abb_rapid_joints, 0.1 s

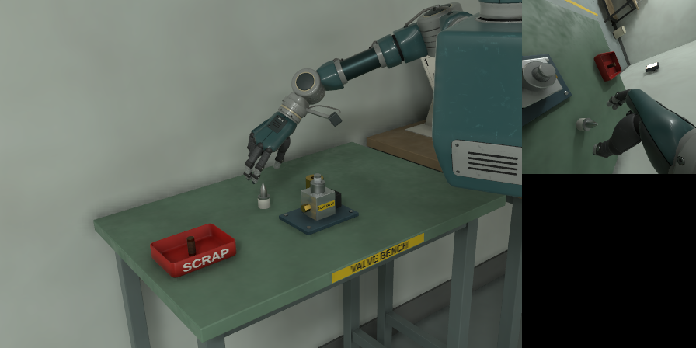R joints 88 58 -110 85 126 -35 -87, 605 -226 96, 38 -4 -93, 11 99 0, 79, tips 15 0 125, 23 93 126, 6 95 125, -10 40 66, -22 39 59. Torso joints 766. Base. Camera -107 854 604, 52 -77 -37, -84 -54 -6
MoveAbsJ [87.8,57.6,-109.7,85.3,125.7,-34.9,-86.6], vmax, fine, tool0;
g_MoveTo 79.1;
Set_thumb [15.1,-0.3,124.8];
Set_index [23.3,92.8,125.6];
Set_middle [6.2,94.9,125.4];
Set_ring [-9.8,40.5,66.0];
Set_little [-21.6,39.5,59.2];
Set_torso [765.7];
Set_base [0.0,0.0,0.0];

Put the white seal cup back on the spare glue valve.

MoveAbsJ [86.2,56.9,-109.0,84.0,125.9,-34.3,-87.9], vmax, fine, tool0;
g_MoveTo 72.6;
Set_thumb [15.1,2.7,124.8];
Set_index [23.3,88.8,125.6];
Set_middle [6.2,89.9,125.5];
Set_ring [-9.8,40.2,66.7];
Set_little [-21.4,39.5,59.3];
Set_base [0.0,-0.1,0.0];
